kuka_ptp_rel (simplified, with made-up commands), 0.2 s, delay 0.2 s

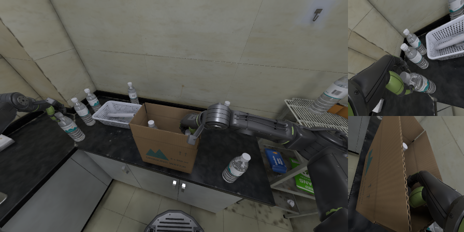R joints 74 39 -78 121 52 -72 33, 446 -55 999, 12 -11 -99, 69 72 0, 19, tips 14 30 124, 24 65 124, 6 65 125, -10 43 56, -22 42 51. L joints 61 69 -52 54 74 -49 -3, 554 652 992, 8 9 -99, -96 -27 -10, 52, tips 15 -14 124, 23 -80 125, 7 -80 125, -10 -40 66, -21 -39 60. Torso joints 466. Base. Head 2 44. Camera 106 5 1439, 72 2 -69, 3 -100 0

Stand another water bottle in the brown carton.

R: PTP_REL {A1 -0.12, A2 0.03, A3 -0.05, A4 0.06, A5 -0.16, A6 0.05, A7 0.05}
R: GRIP(4.4)
R: SET_thumb({thumb_x 0.1, thumb_y -2.7, thumb_z 1.2})
R: SET_index({index_x -0.1, index_y 1.2, index_z 0.4})
R: SET_middle({middle_x 1.0, middle_y 1.0, middle_z 0.4})
L: GRIP(49.3)
L: SET_thumb({thumb_x -0.1, thumb_y -2.7, thumb_z 0.0})
L: SET_index({index_x 0.0, index_y 2.6, index_z 0.0})
L: SET_middle({middle_x 0.0, middle_y 2.6, middle_z 0.0})
